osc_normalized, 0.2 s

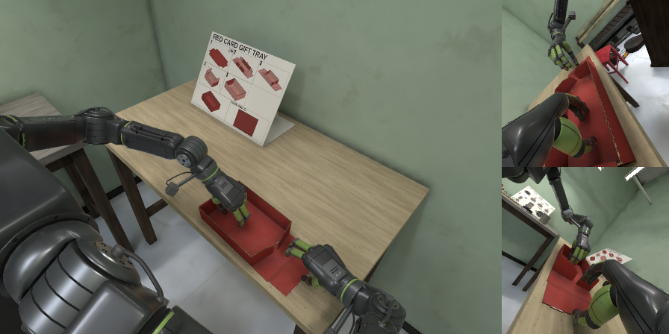R 398 -323 855, 16 58 -80, 22 77 60, 54, tips 15 11 124, 23 80 125, 6 81 125, -10 41 66, -21 39 60. L 420 -92 838, 15 -1 -99, -5 100 -1, 41, tips 15 -21 124, 24 -82 126, 6 -72 125, -10 -40 66, -21 -39 59. Base. Camera 36 -467 1538, 56 45 -69, 62 -78 0

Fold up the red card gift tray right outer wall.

[0.001, 0.045, 0.000, 0.000, 0.000, 0.000, 0.09, 0.000, 0.000, 0.000, 0.000, 0.000, 0.000, 0.000, 0.000, 0.000, 0.000, 0.000, 0.000, 0.000, 0.000, 0.000, -0.004, -0.001, 0.002, 0.000, 0.000, 0.000, 0.08, 0.000, 0.000, 0.000, -0.003, 0.026, 0.003, 0.000, 0.000, 0.000, 0.000, 0.000, 0.000, 0.000, 0.000, 0.000, 0.000, 0.000, 0.000]
